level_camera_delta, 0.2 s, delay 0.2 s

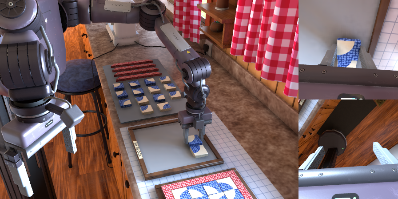R -193 402 417, 0 100 0, -44 0 -90, 110. L 149 723 882, 0 100 0, 97 0 26, 49. Base. Camera 762, -1 53 85, 100 2 0

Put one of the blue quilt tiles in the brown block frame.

R500500500 L501510499500500500494 B500500500
